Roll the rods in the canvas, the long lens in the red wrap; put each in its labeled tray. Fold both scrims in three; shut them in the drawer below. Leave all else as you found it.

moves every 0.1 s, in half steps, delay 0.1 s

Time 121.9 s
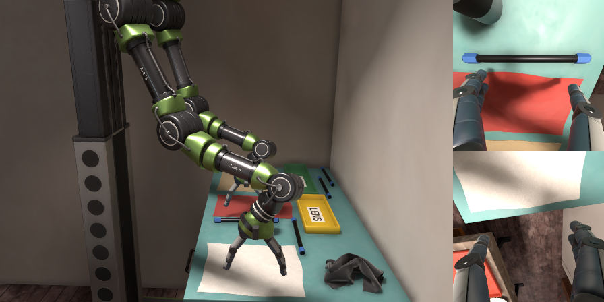C517 R518645471500600500599500489126t500425646i512574647m488574647e467563515 L518658597500600500401500511126t500575645i512426647m488426647e466571636

hold
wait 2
L498498502500494500500t500493500i500507500m500507500
L498496502500488498500t500488500i500512500m500512500
L498494502500478498500t500488500i500512500m500512500
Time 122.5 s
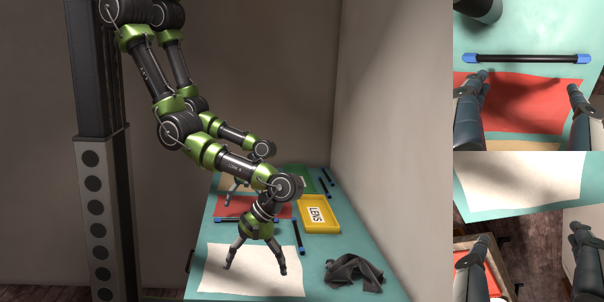C517 R518645471500600500599500489126t500425646i512574647m488574647e467563515 L518658597500600500400500509119t500569646i512433647m488433647e466571636

L498490502500468496500t500489500i500511500m500511500
L498490502500462496500t500489500i500511500m500511500
L498490502500458496500t500489500i500511500m500511500
L498492502500458496500t500489500i500511500m500511500
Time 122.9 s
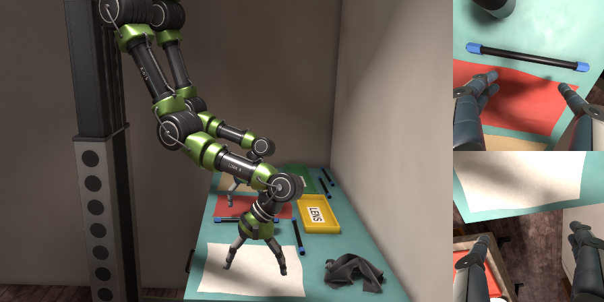C517 R518645471500600500599500489126t500425646i512574647m488574647e467563515 L518656597502600501401502489091t500555646i512447647m488447647e463572638

L500492500500458496500t500489500i500511500m500511500
L498494500500460496500t500489500i500511500m500511500
L498496500500460496500t500489500i500511500m500511500
L498496500500460496500t500489500i500512500m500512500
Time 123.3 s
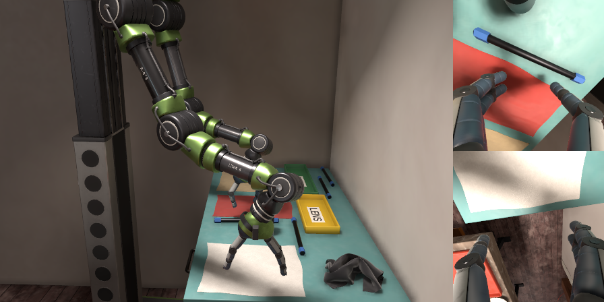C517 R518645471500600500599500489126t500425646i512574647m488574647e467563515 L518655596504600503406504465065t500541646i512460647m488460647e460573640

L498496500500458496500t500488500i500512500m500512500
L498496500500458496500t500495500i500503500m500503500
L498498498500458496500t500492498i500506499m500506499
L498498498500460496500t500496500i500504500m500504500
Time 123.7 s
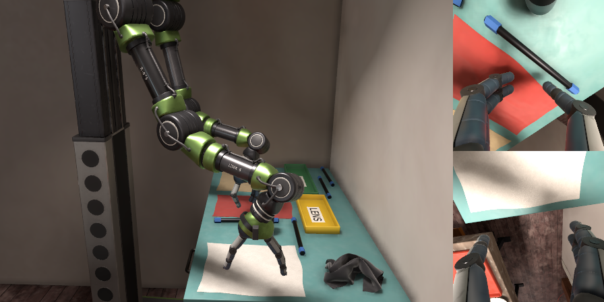C517 R518645471500600500599500489126t500425646i512574647m488574647e467563515 L519655596505600504418506444046t500531646i512469647m488469647e457574642

L498500498502460496500t500494499i500505499m500505499
L500498498500460496500t500486496i500512497m500512497
L498498498500458496500t500497500i500503500m500503500
L498500498500458498500t500503501i500499501m500499501
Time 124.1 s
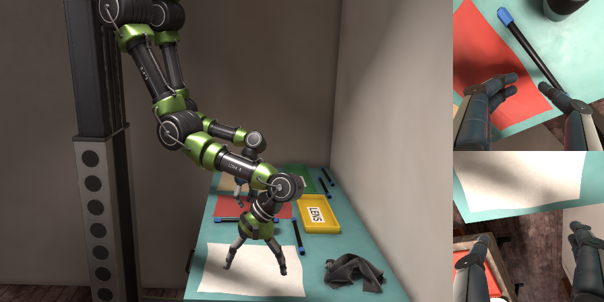C517 R518645471500600500599500489126t500425646i512574647m488574647e467563515 L519655595505600506433508426025t500520643i512478645m488478645e453575644

L499502494502458498500
L499504492502460498500
L499506490502460498500
L499508488502460498500
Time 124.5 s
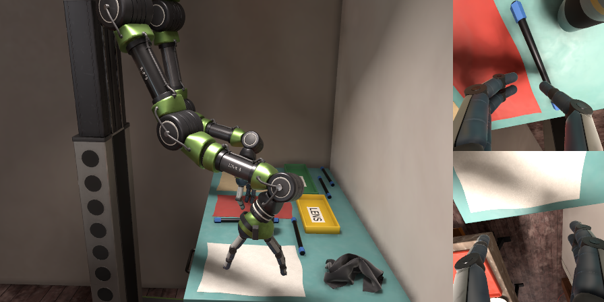C517 R518645471500600500599500489126t500425646i512574647m488574647e467563515 L519656594504599509453510412036t500527645i512474647m488474647e451575645

L499510484502458498500
L498512482502458498500
L500514480502458498500
L500514480502460498500
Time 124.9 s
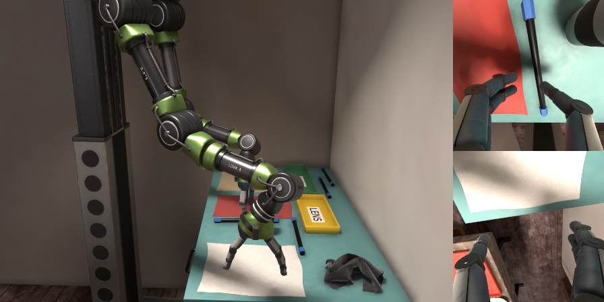C517 R518645471500600500599500489126t500425646i512574647m488574647e467563515 L519658591502599512476512404036t500527645i512474647m488474647e451575644

L500514480502460498500
L499512484502468498500
L499510490502476498500
L499504494
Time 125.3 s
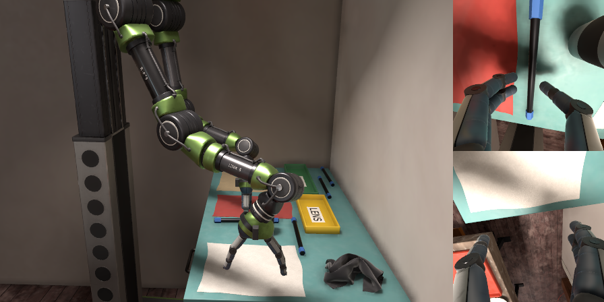C517 R518645471500600500599500489126t500425646i512574647m488574647e467563515 L519660588500599514496514401036t500527645i512474647m488474647e451575643

hold
L498500502500498500500
L498500502
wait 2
L496520504t500498500i500502500m500502500
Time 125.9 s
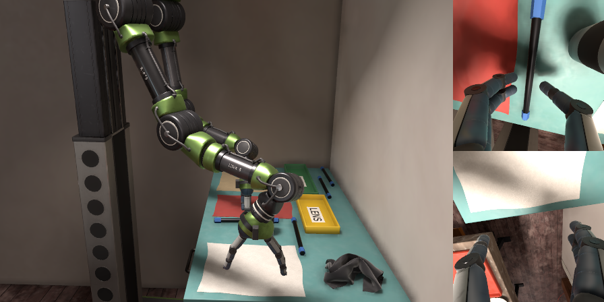C517 R518645471500600500599500489126t500425646i512574647m488574647e467563515 L519660587500599514498514401036t500527645i512474647m488474647e451575643

L495538506498498498500t500491497i500508498m500508498
L495536508t500497499i500503499m500503499
L497520506t500490497i500509498m500509498
Lt500503502i500498501m500498501
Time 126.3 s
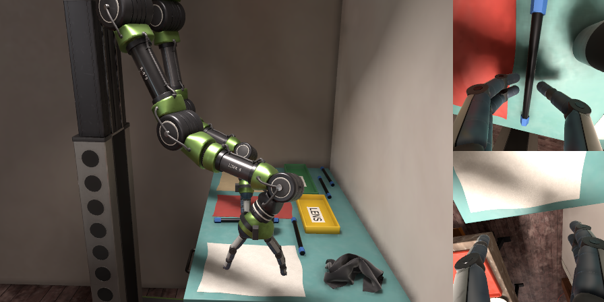C517 R518645471500600500599500489126t500425646i512574647m488574647e467563515 L519665588501599514499514401026t500522644i512479645m488479645e452575643

L498500502500500500500
hold
hold
L498500502
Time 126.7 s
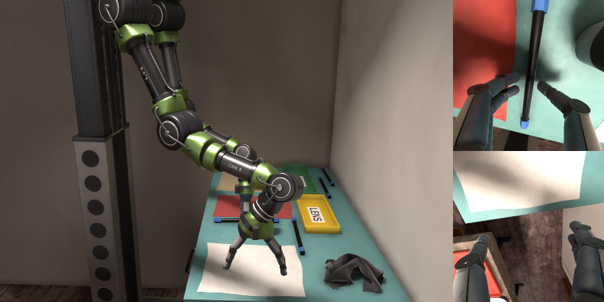C517 R518645471500600500599500489126t500425646i512574647m488574647e467563515 L518666588501599514499514401030t500524646i512477646m488477646e452575643

L498502502
L498504502
L500504500
L500504500
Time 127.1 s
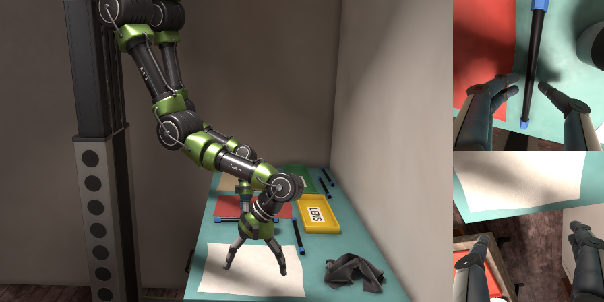C517 R518645471500600500599500489126t500425646i512574647m488574647e467563515 L518667588500599514499514401030t500524646i512477646m488477646e452575643

L500504500
L498504502
L498504502
L498504502
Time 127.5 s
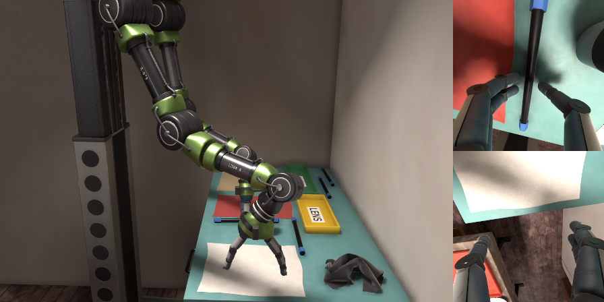C517 R518645471500600500599500489126t500425646i512574647m488574647e467563515 L518667588500599514499514401030t500524646i512477646m488477646e453575642

L498504502
L498504502
L498504502
L498504502
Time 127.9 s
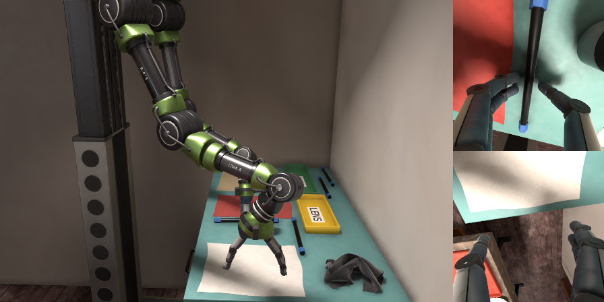C517 R518645471500600500599500489126t500425646i512574647m488574647e467563515 L518668588501599514499514401030t500524646i512477646m488477646e453574642

L498504502
L498504502
L498506502
L498498502
L498498504
hold
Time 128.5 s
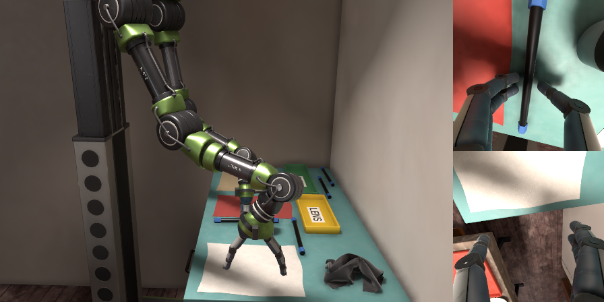C517 R518645471500600500599500489126t500425646i512574647m488574647e467563515 L518669588501599514499514401030t500524645i512477646m488477646e453574642

hold
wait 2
Lt500495500i500505500m500505500
hold
Lt500495500
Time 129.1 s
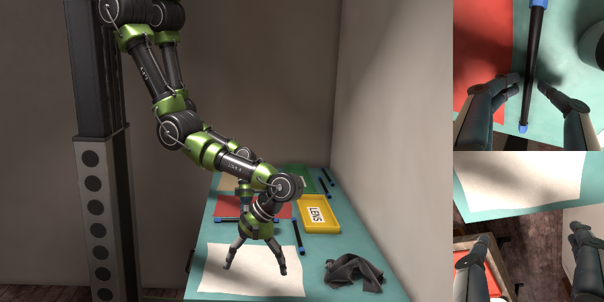C517 R518645471500600500599500489126t500425646i512574647m488574647e467563515 L518669588500599514499514401024t500521646i512480646m488480646e453574642

Lt500495500i500505500m500505500
Lt500495500i500505500m500505500
Lt500495500i500505500m500505500
Lt500495500i500505500m500505500
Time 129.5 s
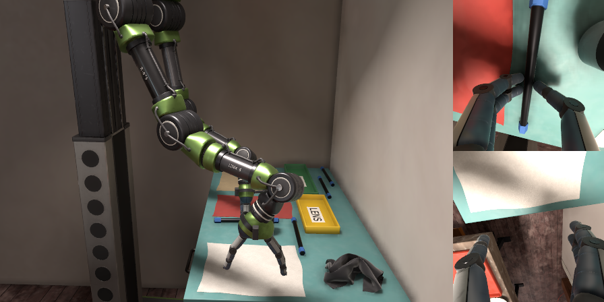C517 R518645471500600500599500489126t500425646i512574647m488574647e467563515 L518669588500599514499514401013t500515646i512485647m488485647e453574642

Lt500499500i500502500m500501500
Lt500491496i500506497m500507497
Lt500483491i500513494m500513494
Lt500477488i500517492m500518492
Lt500479489
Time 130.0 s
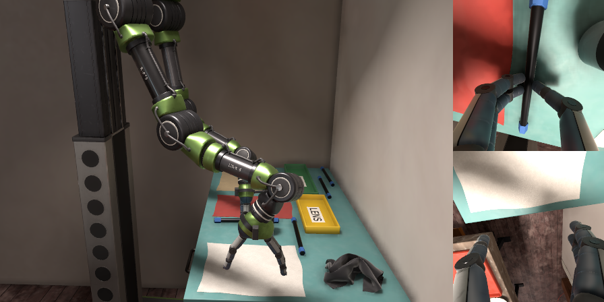C517 R518645471500600500599500489126t500425646i512574647m488574647e467563515 L518669588500599514499514401009t500513645i512487646m488486646e453574642

Li500517492m500518492
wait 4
L498498504
hold
hold
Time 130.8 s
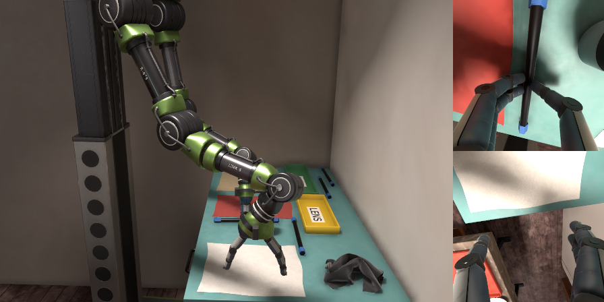C517 R518645471500600500599500489126t500425646i512574647m488574647e467563515 L518669588500599514499514401008t500512644i512487646m488486646e453574642

hold
Rt500501500i500499500m500499500 L498494502
R498498504t500509500i500491500m500491500 L498480504
R495500506t500512500i500488500m500488500 L499464506
R493502509500500498500t500511500i500489500m500489500 L499446514500504500500
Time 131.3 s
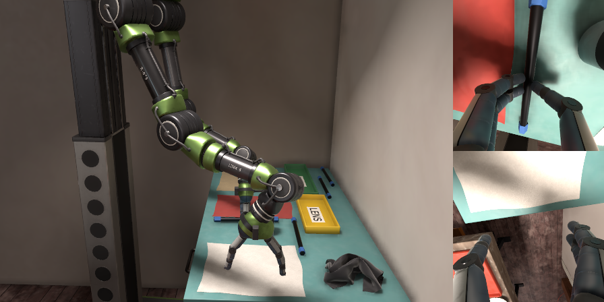C517 R518645471500600500599500489115t500433646i512565647m488565647e467563515 L518666588500599514499514401008t500512644i512487646m488486646e452575643

R491502513498500496500t500510499i500490499m500490499 L498438522500510500500
R491504515t500511500i500489500m500489500 L491446539502522500500
R491504515498500496500t500511500i500489500m500489500 L485460555502532500500
R493504513500500496500t500512500i500488500m500488500 L478474572504538500500t500481491i500518492
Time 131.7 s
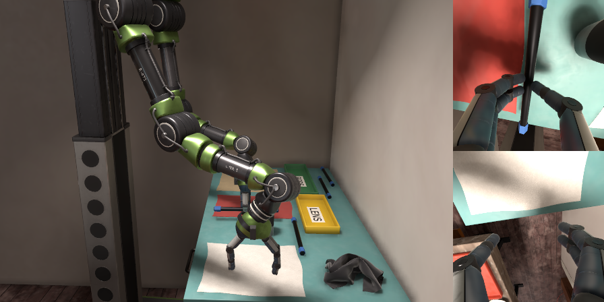C517 R517646473502600500599498489089t500446646i512552647m488552647e464565517 L517657594502599514489514402008t500512644i512487646m488486646e447575647

R491504515500500496500t500511500i500489500m500489500 L473480582504540500500
R491504513501500494500t500511500i500489500m500489500 L468484588504542500500
R491504513t500511500i500488500m500488500 L464488587504542500500
R491506515498500496500t500512500i500488500m500488500 L465492577504542500500
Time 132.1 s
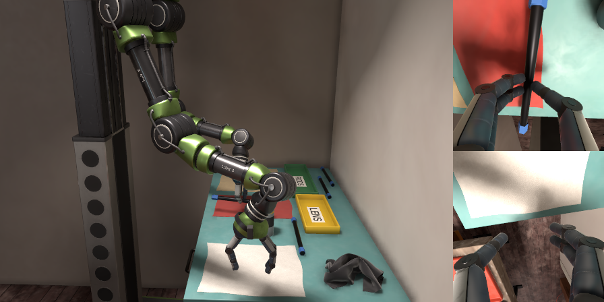C517 R516647475504600500599496489062t500460646i512539647m488539647e461567519 L513654607506599515466516407008t500512644i512487646m488486646e439576651

R491504515498500496500t500512500i500488500m500488500 L466496567504542500500
R491504515498500496500t500512500i500488500m500488500 L469498557502542500500
R491504513500500496500t500504499i500497499m500497499 L469500552502542500500
R491506513500500496500t500512497i500491498m500491498 L472498548500540500500
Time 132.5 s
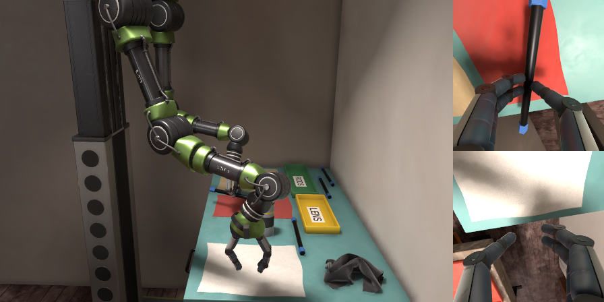C517 R514648477506600499599493489037t500473646i512526647m488526647e458569521 L508654618510599514445517418008t500512644i512487646m488486646e433575653

R491506513498500496500t500503499i500497499m500497499 L472500546500540500500
R491506513498500496500t500511497i500491498m500491498 L472498544500542500500
R491504513498500496500t500498501i500500501m500500501 L472500544502542500500
R491504513501500494500t500504500i500497500m500497500 L470500542502542500500
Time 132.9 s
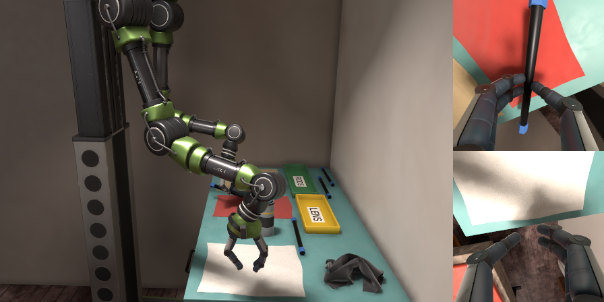C517 R513649479509600499599491489023t500481643i512520645m488520645e456570523 L503654625513599511427517434008t500512644i512487646m488486646e428575654

R491504513t500495502i500503501m500503501 L472500542502542500500
R491506513500500496500i500502501m500502501 L472502540502542500500
R491504513498500496500 L473502538500542500500
R491506513498500496500 L473502534500540500500
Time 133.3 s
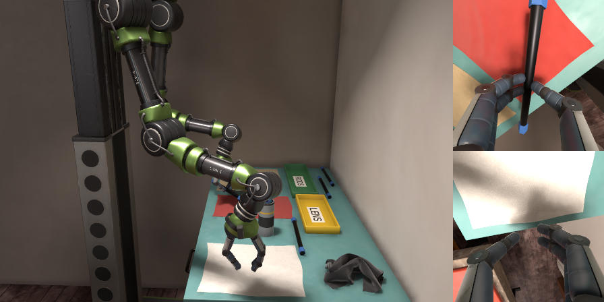C517 R512650481511599499599489489029t500476645i512523647m488523647e453571525 L499654632515599508413517454008t500512644i512487646m488486646e424574654

R491506515498500496500 L471502532500540500500
R493504513500500496500 L471502530502540500500t500482491m500519491
R491504513500500496500 L471502528502542500500
R491506513500500496500 L472504524502542500500
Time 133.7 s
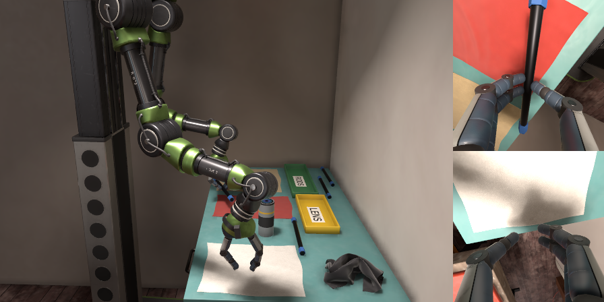C517 R511651483513599498598486489030t500476645i512523647m488523647e450572527 L494655637517599504404517476008t500512644i512487646m488487646e420573654

R491506513498500496500 L472504520500542500500
R491506513498500496500 L473506516500542500500
R491504513498500496500 L473506514500540500500
R491504511500500496500 L477504510502534500500
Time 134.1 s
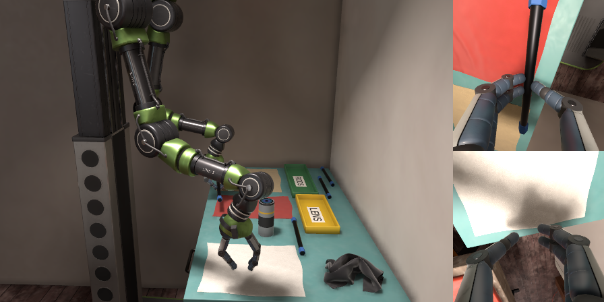C517 R510652485516599498598484489030t500476645i512523647m488523647e447573529 L490656640517599500401517500008t500512644i512487646m488487646e417572655

R495502510 L484504505502524500500
R495502506500500498500 L490502503
L494502501500506500500
hold
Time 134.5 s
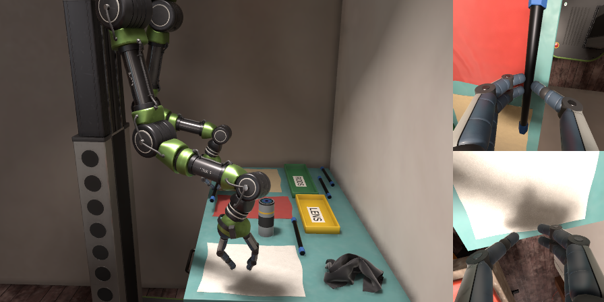C517 R509653486517599498598483489030t500476645i512523647m488523647e446573530 L488656640517599498402517511008t500512644i512487646m488487646e416572656

hold
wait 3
R498498502 L500498500
R498496502
hold
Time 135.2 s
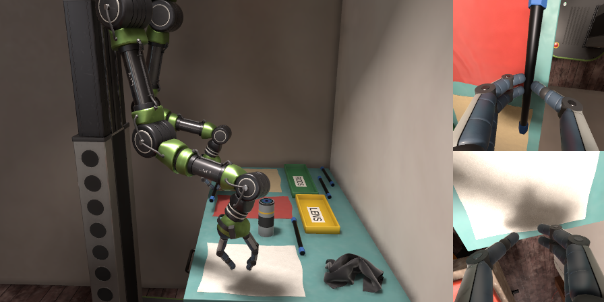C517 R509653486517599498598483489030t500476645i512523647m488523647e446573530 L488656640517599498402517511008t500512644i512487646m488487646e415572656

hold
hold
hold
B503505501
B509514502
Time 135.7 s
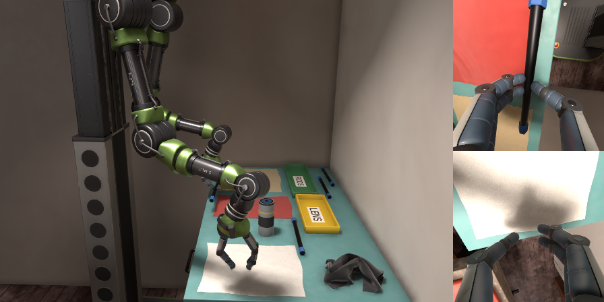C517 R509653487517598498598483489030t500476645i512523647m488523647e446573531 L488656640517599498402517511008t500512644i512487646m488487646e416572656

B515524502
R503498508 B521533503
B526542505
B530549506
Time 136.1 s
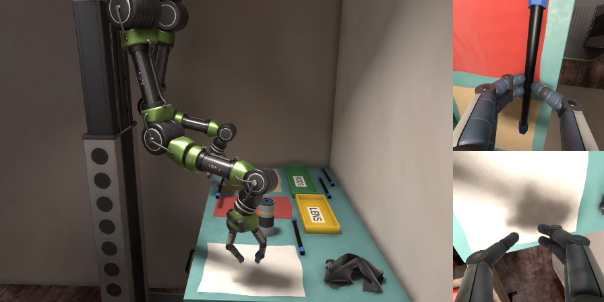C517 R520653500517598498598483490030t500476645i512523647m488523647e456573543 L497656653517598499402517510008t500512644i512487646m488487646e425572668

B533553506
Lt500482492 B535556506
B536558507
B535558507
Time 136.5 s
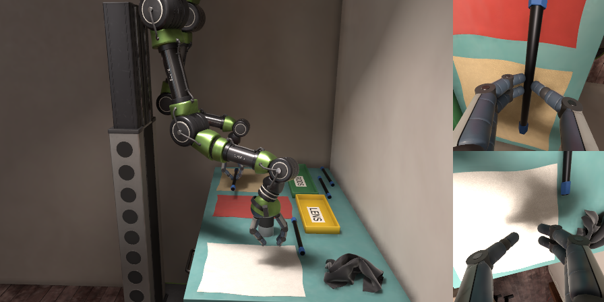C517 R539653524517599498598483492030t500476645i512523647m488523647e475573565 L514656677517599499402517508008t500512644i512487646m488487646e441572690

B534555506
B532551505
B528545505
B524538505
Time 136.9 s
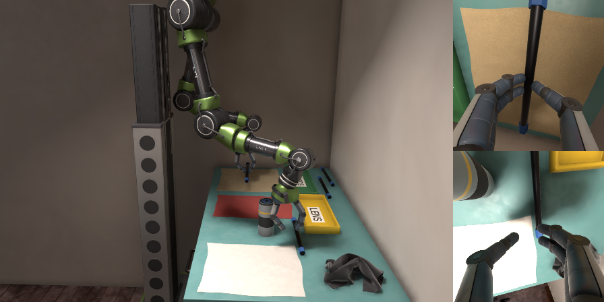C517 R556652546517599498598483493030t500476645i512523647m488523647e491573587 L529657699517599499402517507008t500513644i512487646m488487646e455572711

B518529504
B513520502
B506510501
hold
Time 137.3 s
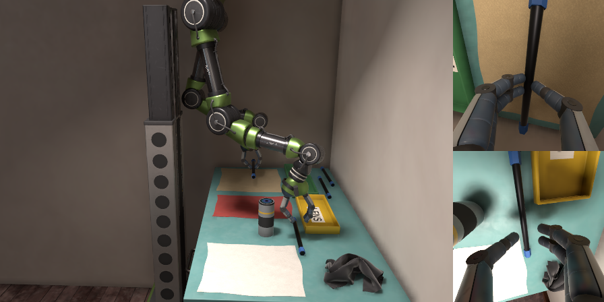C517 R564652556517599498598483494030t500476645i512523647m488523647e497573596 L535657708517599499402517506008t500513644i512487646m488487646e461572720

hold
hold
hold
hold
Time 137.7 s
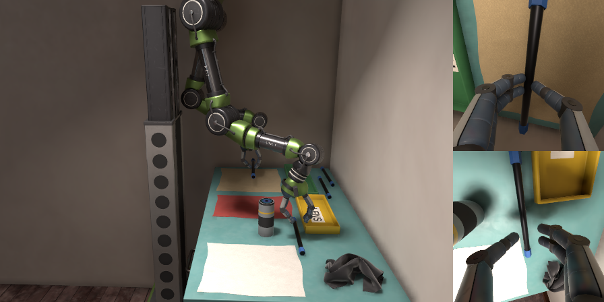C517 R563653555517598499598483494030t500476645i512523647m488523647e497573595 L534656707517598499402517506008t500513644i512487646m488487646e461572719

hold
hold
hold
hold
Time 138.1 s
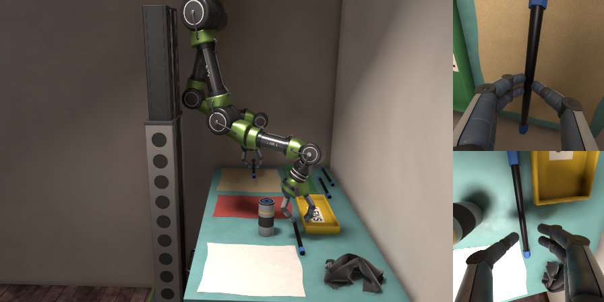C517 R563653556517599499598483494030t500476645i512523647m488523647e498573596 L534656708517599499402517506008t500513644i512487646m488487646e461572719

hold
hold
hold
R497508506 L498508498
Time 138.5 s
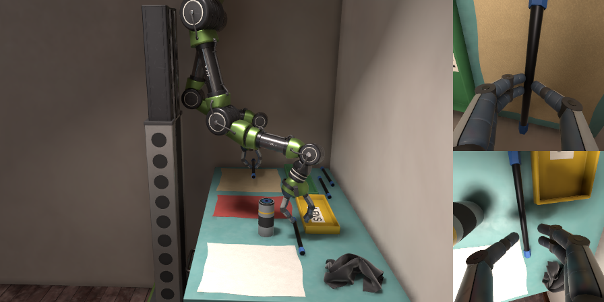C517 R563653555517599499598483494030t500476645i512523647m488523647e498573595 L534656708517599499402517506008t500513644i512487646m488487646e461572719

R494520511 L499520494t500482492i500519491m500519491
R493538519500500502500 L497534490
R493550521 L500542486
R495554518500500502500 L499542490
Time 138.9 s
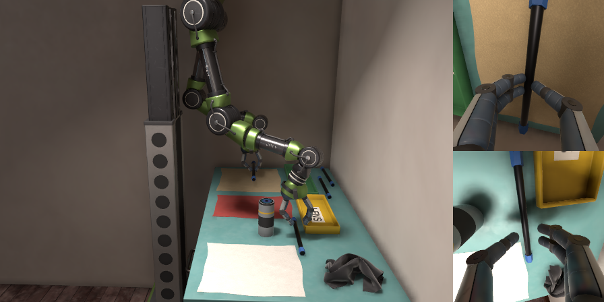C517 R563658558516599499598484494030t500476645i512523647m488523647e498573596 L534661706517599499402517506008t500513645i512488646m488487646e463573720

R494550511 L501536494
R497542508 L498528498
R497534504 L496520499
R498524502 L498512500
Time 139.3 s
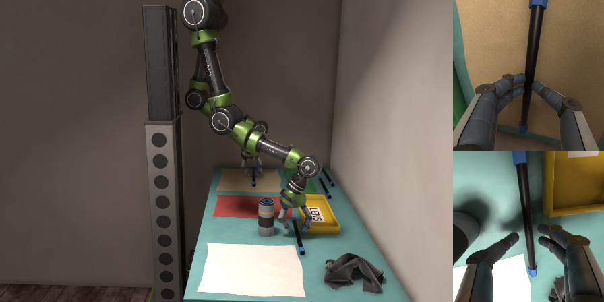C517 R562666559516599499599484494030t500476645i512523647m488523647e500573595 L534667705517599499402517506008t500513645i512488646m488487646e465573720

R498514502
hold
R498502500
R498500500 L498500502
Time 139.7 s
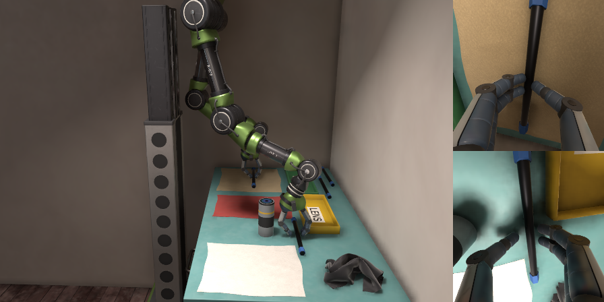C517 R562668559516599499599484494030t500476645i512523647m488523647e501572594 L534668705517599499402517506008t500513645i512488646m488487646e465573720

hold
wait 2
Rt500505500i500495500m500495500 Lt500491496i500509496m500510496
Lt500501500i500501500m500501500
Rt500505500i500495500m500495500 L500500500t500501500i500499500m500499500
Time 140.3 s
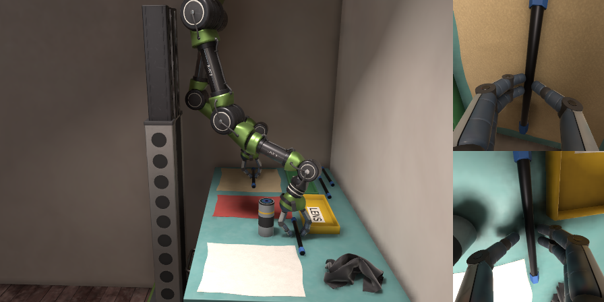C517 R562668559516599499599484494024t500479645i512520647m488520647e501572594 L534668705517599499402517506010t500514645i512487646m488487646e465573720

Rt500505500i500494500m500494500 Lt500502500i500497500m500497500
Rt500505500i500495500m500495500 Lt500503500i500496500m500496500
Rt500505500i500494500m500494500 Lt500506500i500494500m500494500
Rt500505500i500494500m500494500 Li500495500
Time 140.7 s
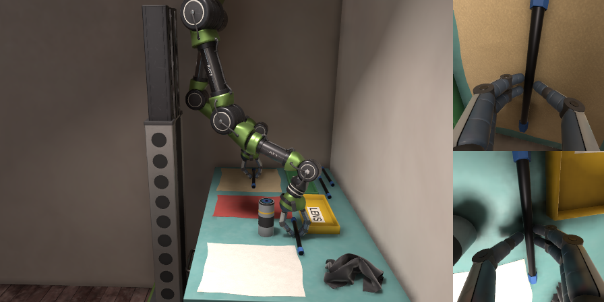C517 R562668559516599499599484494013t500485645i512514647m488514647e501572594 L534668705517599499402517506018t500518645i512483646m488483646e465573720

Rt500505500i500499500m500497500 Li500496500m500496500
Rt500508497i500493497m500494497 Lt500502500
Rt500516492i500487494m500487494
Rt500522488i500481491m500481491
hold
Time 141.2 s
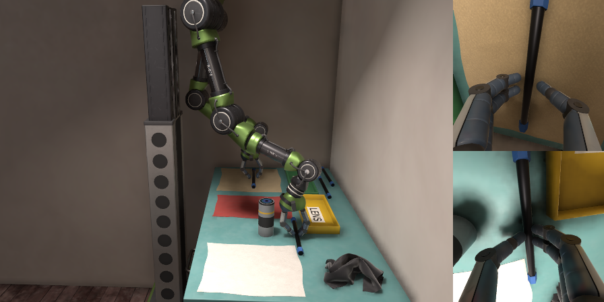C517 R562668559516599499599484494007t500489644i512513647m488512647e501572594 L534668705517599499402517506025t500522645i512480646m488479646e465573720

Rt500518491i500482492m500482492
R498502502t500513494i500485494m500486494 L498500500
Rt500509497i500489496m500489496
Rt500502500i500495499m500496499
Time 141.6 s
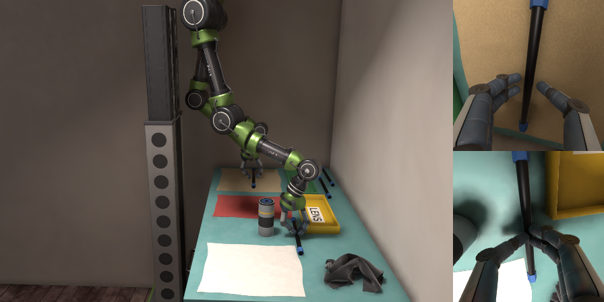C517 R562667559516599498599484494001t500491643i512510646m488509645e501572594 L534668705517599499402517506025t500522645i512480646m488479646e466573720

R498508502t500499501i500498499m500498499
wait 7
L498500498
hold
hold
hold
R500500500
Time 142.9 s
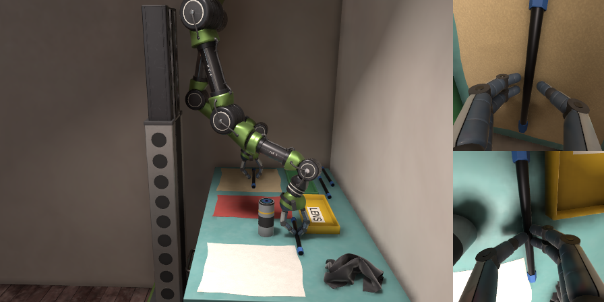C517 R562667559516599498599484494003t500490643i512510646m488510645e501572594 L534668705517599499402517506025t500522645i512480646m488479646e466573720

hold
hold
hold
R498498500
Rm500498500
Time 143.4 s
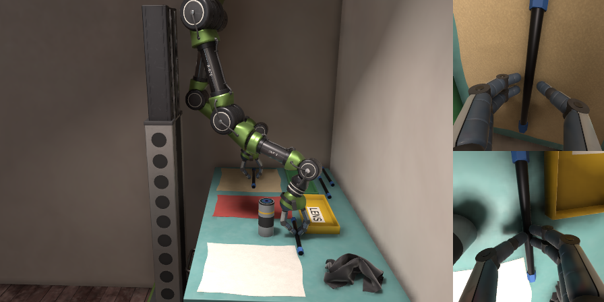C517 R562667559516599499599484494003t500490644i512510645m488509645e501572594 L534668705517599499402517506025t500522645i512480646m488479646e466573720

R498500500i500498500 L500500500
Rm500499500
R498498500
Rt500502500
